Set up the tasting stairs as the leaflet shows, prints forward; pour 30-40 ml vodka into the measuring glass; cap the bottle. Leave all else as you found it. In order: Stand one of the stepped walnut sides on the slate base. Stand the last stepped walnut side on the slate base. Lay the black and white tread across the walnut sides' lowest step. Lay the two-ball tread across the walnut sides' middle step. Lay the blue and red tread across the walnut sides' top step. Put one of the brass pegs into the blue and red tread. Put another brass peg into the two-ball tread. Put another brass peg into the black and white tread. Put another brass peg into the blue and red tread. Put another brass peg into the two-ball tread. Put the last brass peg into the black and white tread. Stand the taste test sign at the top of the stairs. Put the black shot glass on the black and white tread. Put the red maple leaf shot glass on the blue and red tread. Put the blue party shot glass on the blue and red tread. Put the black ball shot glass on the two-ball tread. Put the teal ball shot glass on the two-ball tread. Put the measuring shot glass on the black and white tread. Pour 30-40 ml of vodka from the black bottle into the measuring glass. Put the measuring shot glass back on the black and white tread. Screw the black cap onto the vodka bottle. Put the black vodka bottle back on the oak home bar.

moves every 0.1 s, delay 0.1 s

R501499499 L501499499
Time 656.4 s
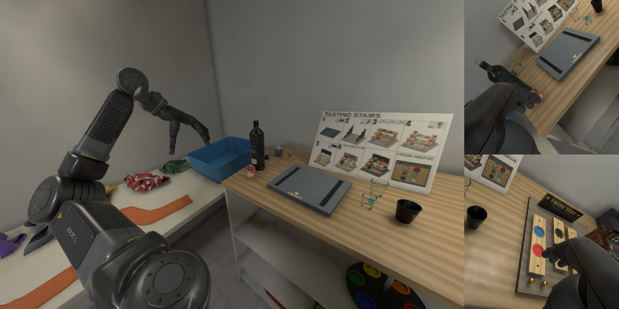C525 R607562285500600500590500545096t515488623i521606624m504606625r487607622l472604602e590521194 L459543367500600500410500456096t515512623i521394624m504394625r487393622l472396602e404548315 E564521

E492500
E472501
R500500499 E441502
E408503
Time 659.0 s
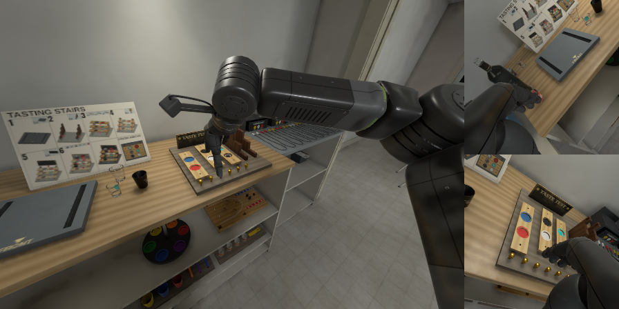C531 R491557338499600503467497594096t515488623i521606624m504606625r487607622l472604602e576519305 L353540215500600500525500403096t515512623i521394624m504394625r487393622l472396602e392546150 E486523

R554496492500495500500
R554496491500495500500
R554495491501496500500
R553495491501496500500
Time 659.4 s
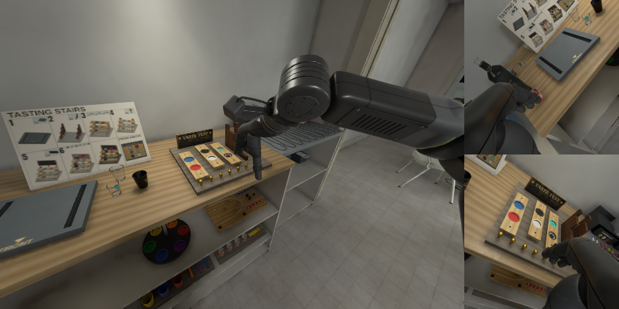C531 R514556334498600505460495592096t515488623i521606624m504606625r487607622l472604602e599526297 L353541215500600500525500403096t515512623i521394624m504394625r487393622l472396602e392546150 E486523

R552495492501496500500
R552496492501495500500e538523468
R553496492501495501500e536525465
R554496491501495501500
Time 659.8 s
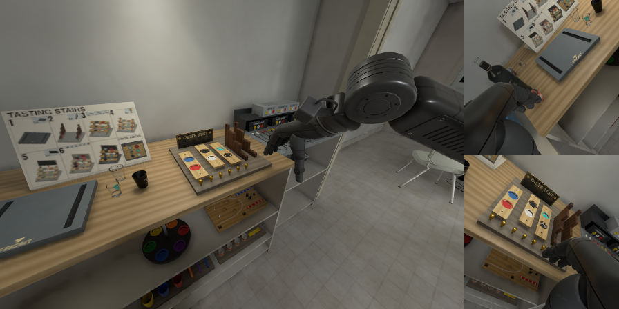C531 R535554330497600507454492589096t515488623i521606624m504606625r487607622l472604602e616535285 L353540215500600500525500403096t515512623i521394624m504394625r487393622l472396602e392546150 E486523

R549496492500496500500
R531498496
R511499500500499500500
hold
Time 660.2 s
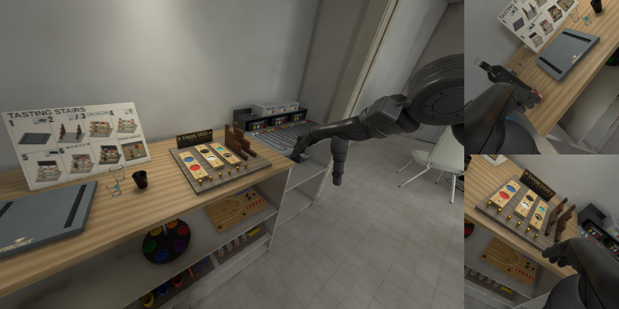C531 R551553328495600507450491586096t515488623i521606624m504606625r487607622l472604602e627546274 L353540215500600500525500403096t515512623i521394624m504394625r487393622l472396602e391546150 E486523

hold
hold
hold
R501499502
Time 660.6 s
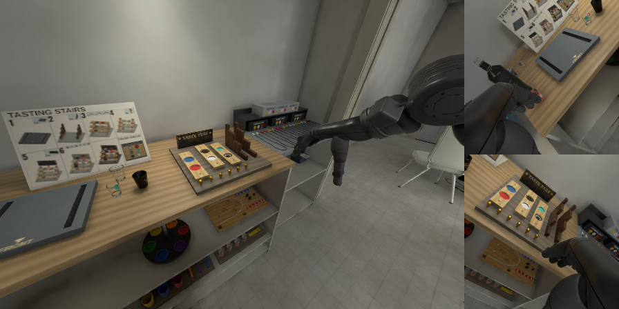C531 R551553328495600508450491586096t515488623i521606624m504606625r487607622l472604602e627546273 L353541215500600500525500403096t515512623i521394624m504394625r487393622l472396602e392546150 E486523

hold
R501500502
hold
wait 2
B501498500
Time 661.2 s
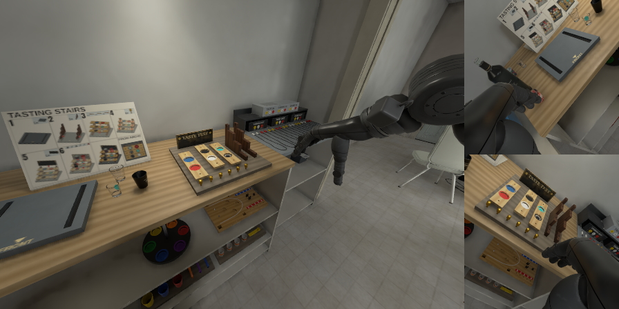C531 R552553328495600508450491586096t515488623i521606624m504606625r487607622l472604602e627546273 L353541215500600500525500403096t515512623i521394624m504394625r487393622l472396602e392546150 E486523

B503494499
B505487497
B508479495
B512472494
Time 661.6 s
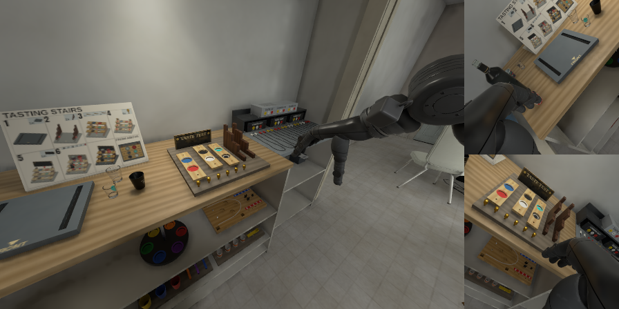C531 R552552328496600508450491586096t515488623i521606624m504606625r487607622l472604602e627546274 L353541215500600500525500403096t515512623i521394624m504394625r487393622l472396602e392546150 E486523

B515466493
B517459492
B519453491
B521448490
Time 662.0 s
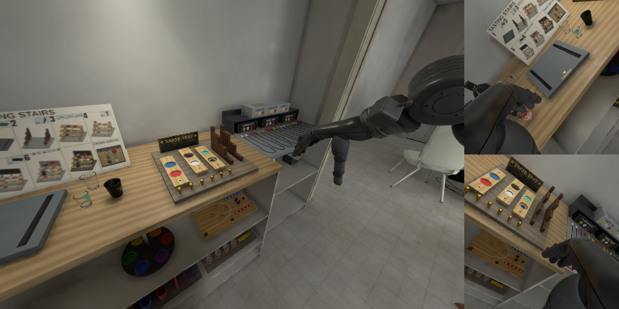C531 R552553328496600508450491586096t515488623i521606624m504606625r487607622l472604602e626546272 L353541215500600500525500403096t515512623i521394624m504394625r487393622l472396602e390546149 E486523

B523444488
B524440487
R501500502 B525437487
B527434487
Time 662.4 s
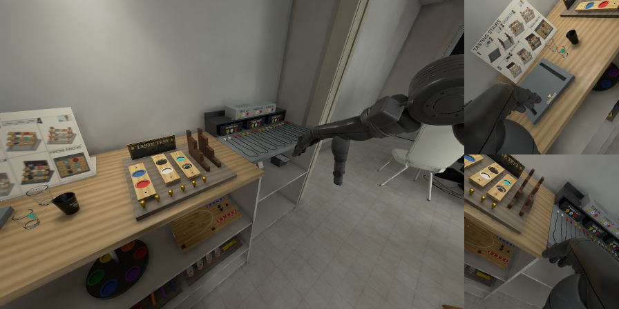C531 R552552328495600508450491586096t515488623i521606624m504606625r487607622l472604602e624546272 L353541215500600500525500403096t515512623i521394624m504394625r487393622l472396602e389546148 E486523

B528433486
B528432486
B528431486
B527433487
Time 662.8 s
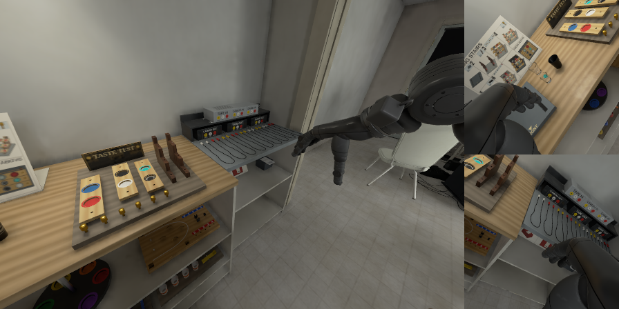C531 R552552328495600508450491586096t515488623i521606624m504606625r487607622l472604602e624546272 L353541215500600500525500403096t515512623i521394624m504394625r487393622l472396602e389546147 E486523

B526434487
B526436487
B525440487
B523443488
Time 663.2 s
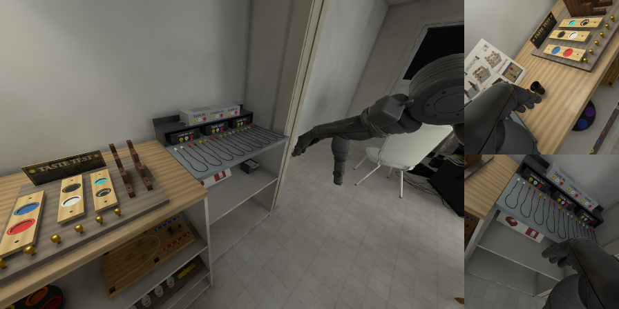C531 R552552328495600508450491586096t515488623i521606624m504606625r487607622l472604602e624546272 L353540215500600500525500403096t515512623i521394624m504394625r487393622l472396602e389546147 E486523

B521447489
B519453490
B517459492
B515464493
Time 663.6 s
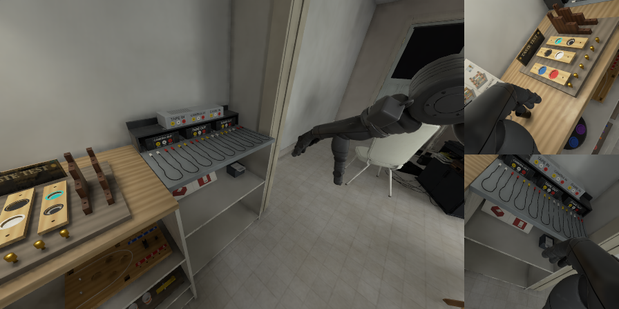C531 R552553328495600508450491586096t515488623i521606624m504606625r487607622l472604602e624546272 L353540215500600500525500403096t515512623i521394624m504394625r487393622l472396602e389546148 E486523

B512471494
B510477495
B507484497
B503492498
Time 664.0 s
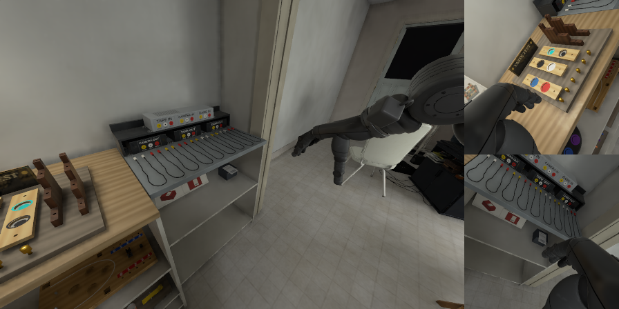C531 R552553328495600507450491586096t515488623i521606624m504606625r487607622l472604602e626546272 L353540215500600500525500403096t515512623i521394624m504394625r487393622l472396602e390546149 E486523

hold
hold
hold
hold
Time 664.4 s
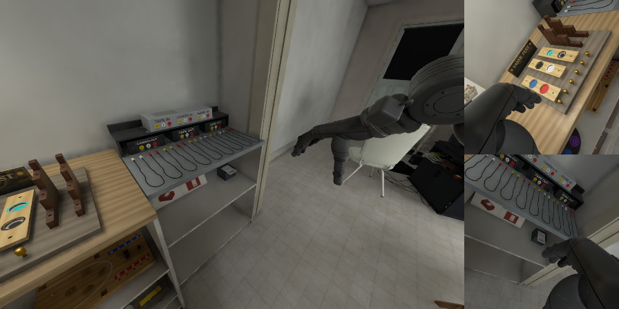C531 R552552328495600508450491586096t515488623i521606624m504606625r487607622l472604602e627546274 L353541215500600500525500403096t515512623i521394624m504394625r487393622l472396602e392546150 E486523

hold
E501500
E515500
E541500
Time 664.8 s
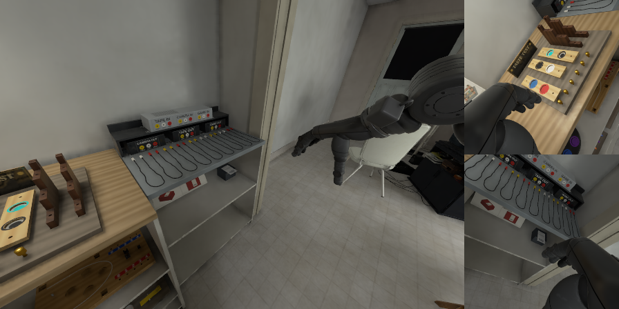C531 R552552328495600508450491586096t515488623i521606624m504606625r487607622l472604602e627546273 L353540215500600500525500403096t515512623i521394624m504394625r487393622l472396602e391546150 E486523

E575500
E607500
E633500
E649500
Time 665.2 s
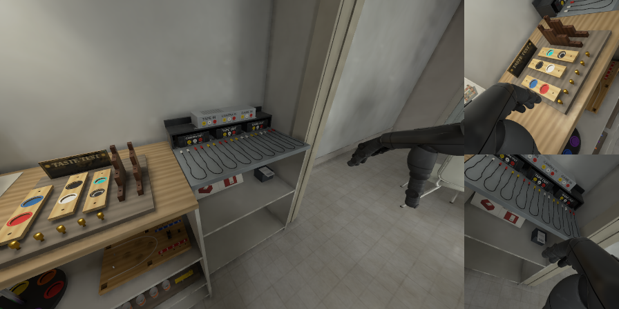C531 R575552312497600509473491596096t515488623i521606624m504606625r487607622l472604602e635546241 L355540251500600500501500400096t515512623i521394624m504394625r487393622l472396602e377546179 E500523

E653500
E646500
E628500
E600500
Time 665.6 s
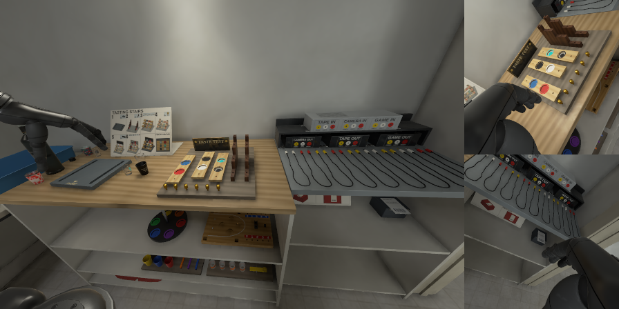C529 R614553243504600508541491591096t515488623i521606624m504606625r487607622l472604602e613547150 L406541339500600500436500423096t515512623i521394624m504394625r487393622l472396602e376547270 E541523

E564500
hold
hold
hold
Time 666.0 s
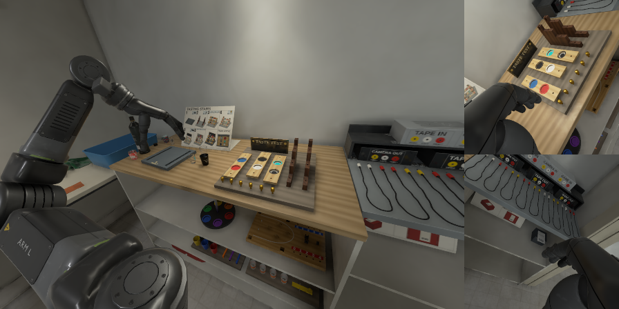C528 R614554211506600507565491575096t515488623i521606624m504606625r487607622l472604602e587547121 L442542361500600500417500444096t515512623i521394624m504394625r487393622l472396602e393547303 E557523

hold
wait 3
L502500501
L504503504499499499500
L509509509496498498500e504507511
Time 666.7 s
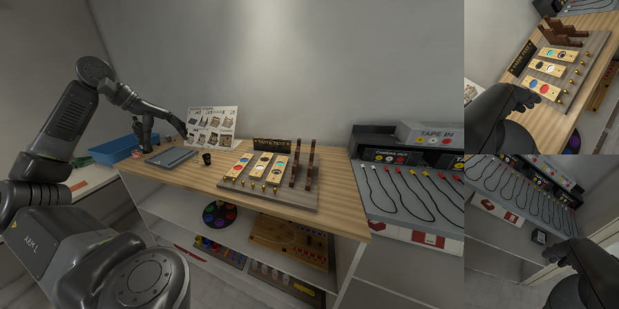C528 R614554210506600507566491575096t515488623i521606624m504606625r487607622l472604602e587547121 L443542362500600500417500445096t515512623i521394624m504394625r487393622l472396602e394547304 E557523

L515514515494497497500e507511518
L522519521493496497500e510514523
L528524525491495496500e514515527
L536527527490494497500e519517532
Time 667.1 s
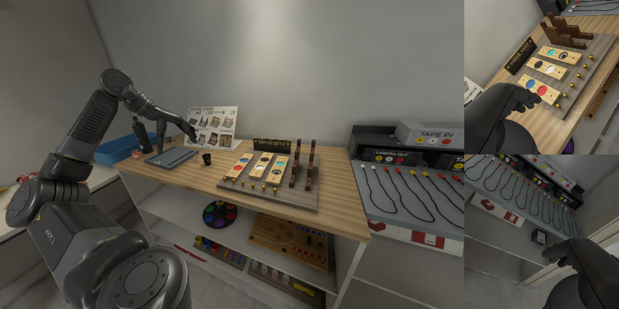C528 R614554210506600507566491575096t515488623i521606624m504606625r487607622l472604602e587548121 L450549368504599491419498441096t515512623i521394624m504394625r487393622l472396602e397551311 E557523

L546528528489493498500e525517536
L555527527489493499500e531515539
L563527525490493500500e536513539
L571523522492493502500e542508540
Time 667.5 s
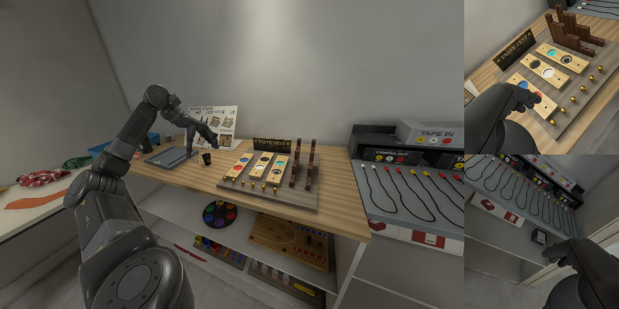C528 R614554210506600507566491575096t515488623i521606624m504606625r487607622l472604602e587547121 L466559378509597477424492435096t515512623i521394624m504394625r487393622l472396602e407558325 E557523

L575519517494493503500e546502536
L577512512497493505500e550497532
Re499500500 L578508507500492506500e552491529
Re499499500 L577502503503492506500e552485523
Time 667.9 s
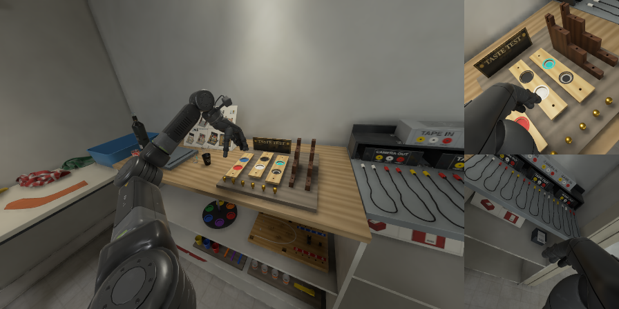C528 R614554210506600507566491575096t515488623i521606624m504606625r487607622l472604602e586547120 L495568385508595469432482429096t515512623i521394624m504394625r487393622l472396602e425559341 E557523

Re500501500 L572495499506492506500e550479517
L566491497508491505500e548476511
L560487495511491504500e544476507
L551485494512492503500e540475503
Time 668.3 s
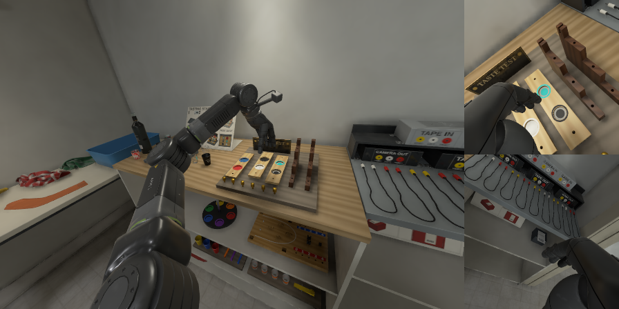C528 R614554210506600507566491575096t515488623i521606624m504606625r487607622l472604602e586547120 L526567386502597475443481420096t515512623i521394624m504394625r487393622l472396602e447551349 E557523

L543483494512493502500e533474499
L535482494511494501500e528476497
L527484495510495501500e522481496
L520488496508496500500e518487497
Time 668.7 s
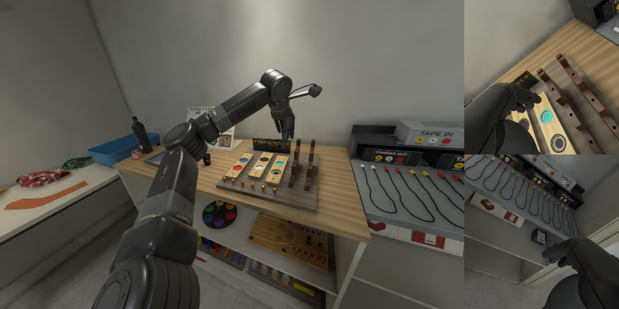C528 R614554210506600507566491575096t515488623i521606624m504606625r487607622l472604602e586547121 L546560385500600493453494412096t515512623i521394624m504394625r487393622l472396602e462541349 E557523

L513490497505498500500e512490497
L506494498503499500500
hold
hold
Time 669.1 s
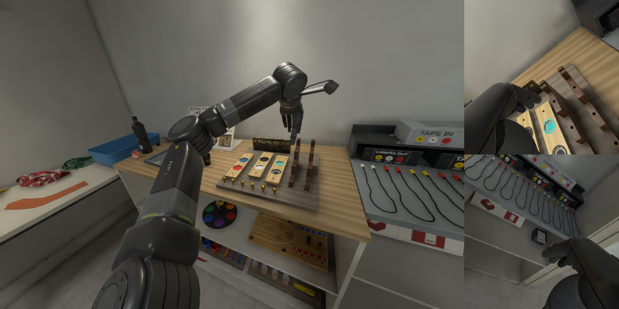C528 R614554210506600507566491575096t515488623i521606624m504606625r487607622l472604602e586547121 L551557385500600500456500410096t515512623i521394624m504394625r487393622l472396602e467536348 E557523

hold
L499499500
hold
hold
Li501500500r500516501l500505502
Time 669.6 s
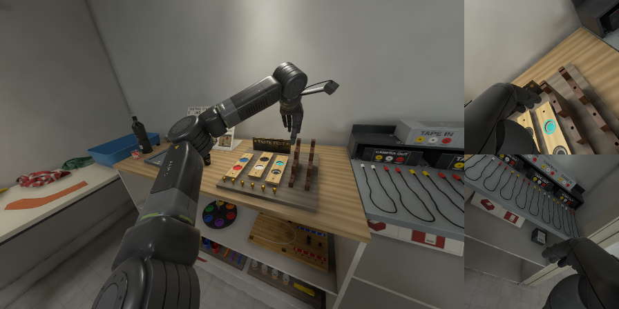C528 R614554210506600507566491575096t515488623i521606624m504606625r487607622l472604602e586547121 L551557385500600500456500410096t515512623i521394624m504394625r487393622l472396602e467536348 E557523

Li502500500m501500500r500543492l502529507
Lm502500500r502563465l506558492
Li502500500r503550448l507559464
Lr503524456l505535455
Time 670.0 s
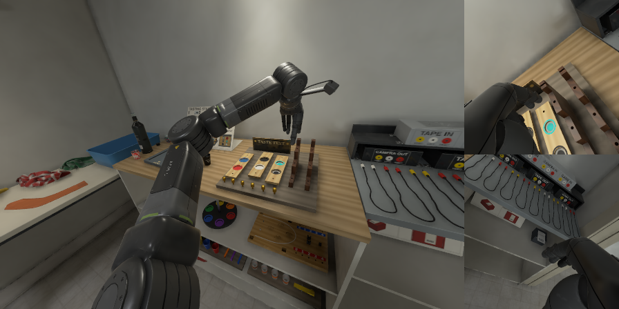C528 R614554210506600507566491575096t515488623i521606624m504606625r487607622l472604602e586547121 L551557385500600500456500410096t515512623i523394624m505394625r488449603l475440605e467536348 E557523

Ll501508466
Ll500500486
Lt500499500i500504501m500502500r500499496l501500494
L503502501501491496500t500493501i500510501m500507500
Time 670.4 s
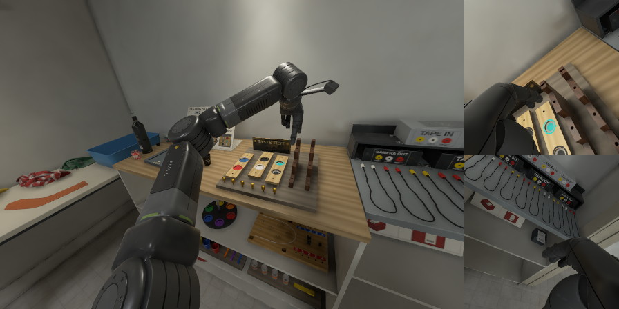C528 R614554210506600507566491575096t515488623i521606624m504606625r487607622l472604602e586547121 L551557385500600500456500410096t515512623i524395624m506394625r491460569l479461562e467536348 E557523

L509505503503480491500t500489501i500514501m500512500
L512508503503474489500t500485501i500512500m500512500
L513509504504472488500t500487500i500511500m500512500
L513509504504472488500t500488500i500511500m500512500
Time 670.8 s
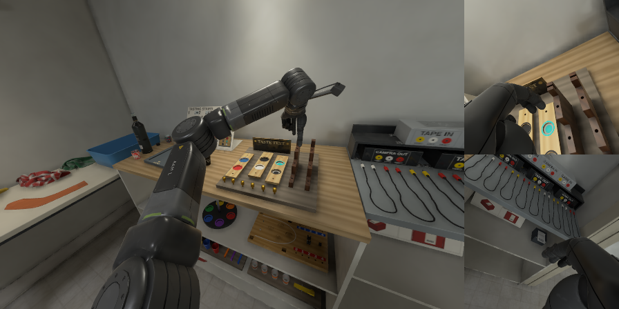C528 R614554210506600507566491575096t515488623i521606624m504606625r487607622l472604602e586547121 L555560386511599505483507402076t515499624i524410626m506406625r490460566l479461560e469537348 E557523

L513509503504473488500t500487500i500512500m500512500e520499498
L512508503504473488500t500486500i500511500m500512500e521496496
L513508503504472488500t500488500i500511500m500512500e527500496
L513508504504472488500t500491500i500505500m500511500e529502495
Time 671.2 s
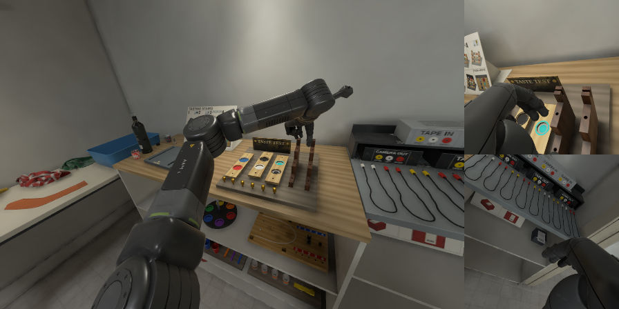C528 R614554210506600507566491575096t515488623i521606624m504606625r487607622l472604602e586547121 L561563389523595518524513404046t515484624i524424626m506421625r490460566l479461560e477536347 E557523

L513508504503473488500t500498500i500504500m500505500
L513509503503472489500t500498500m500503500
L514508503504472488500t500498499i500504499m500502499
L514509503504473488500t500501500i500501500m500501500
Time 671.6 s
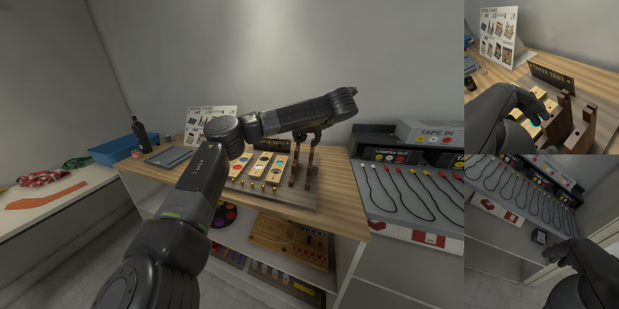C528 R613554209506600507566491575096t515488623i521606624m504606625r487607622l472604602e586547121 L567567391528591531557510419035t515479624i524429626m506429625r490460566l479461560e490538345 E557523

L513509503504473488500t500498500i500502500m500501500
L511513502503477490500t500493499i499503499m500503499r500500498l500500498
L509518502503482493500t500499500i500499500m501500500r499500500l499500500
L504514502502489496500
